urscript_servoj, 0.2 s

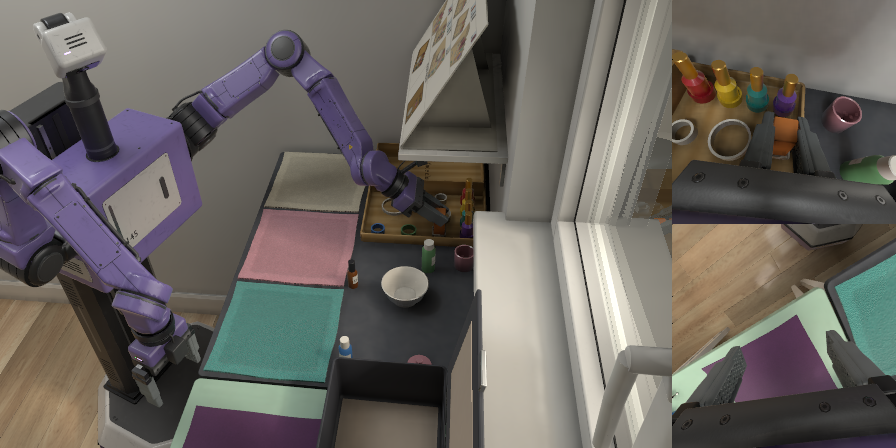R joints 169 0 -7 119 18 -59 8, 427 -285 889, 0 0 -100, 0 100 0, 94. L joints 135 42 19 100 -121 -42 -66, 661 388 831, 74 27 -61, 34 -94 1, 25. Torso joints 592. Base. Camera 1075 -710 1829, -41 63 -66, 87 49 -7
servoj([2.9578, -0.0078, -0.1175, 2.0764, 0.3144, -1.0329, 0.1387]) # right
rq_move(0) # right
servoj([2.3584, 0.7341, 0.3333, 1.7472, -2.1051, -0.7392, -1.1494]) # left
rq_move(188) # left
set_torso([0.592])
set_base([0.000, 0.000, 0.0000])

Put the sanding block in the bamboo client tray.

servoj([2.3563, 0.7347, 0.3340, 1.7474, -2.1082, -0.7401, -1.1465]) # left
rq_move(148) # left
set_base([0.000, 0.000, 0.0005])
